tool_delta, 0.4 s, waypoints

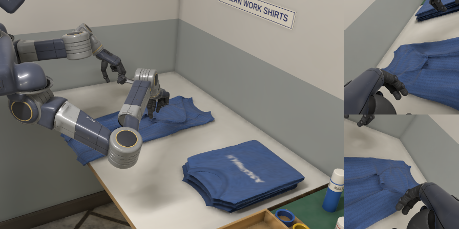R -21 745 1393, 3 99 10, 31 -10 95, 31, tips 15 23 124, 24 69 125, 6 70 125, -10 40 66, -22 39 60. L -208 745 1672, 10 99 0, -99 10 7, 32, tips 15 -23 124, 24 -70 126, 6 -70 125, -10 -40 66, -21 -39 60. Base. Camera 1692, 3 47 88, 100 -7 0

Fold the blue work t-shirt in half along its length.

R501500500500500500501t500500499i500500500m500499500r500500499l500500500 L500501500500500500499t500500500i500500500m500500500r500500500l499500500 B389500502
